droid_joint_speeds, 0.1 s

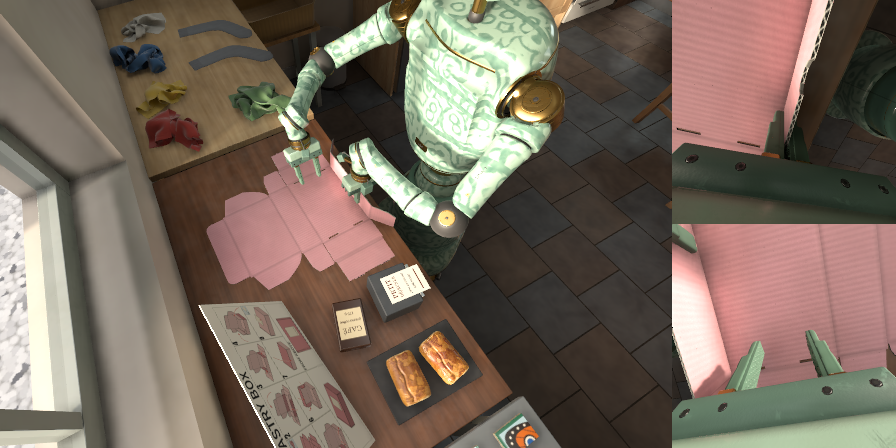R joints 61 34 -63 92 100 -96 -13, 507 -127 52, 1 31 -95, 100 2 2, 54. L joints 62 17 -79 102 92 -117 29, 406 23 31, 5 -1 -100, -100 0 -5, 3. Torso joints 304. Base. Camera 762 554 950, -23 -45 -86, -87 50 -4

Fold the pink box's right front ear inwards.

[0.15, 0.45, -0.20, 0.98, 0.18, -0.36, 0.83, 0.48, 0.00, 0.00, 0.00, 0.00, 0.00, 0.00, 0.00, 1.00, 0.001, 0.000, 0.000, 0.00]
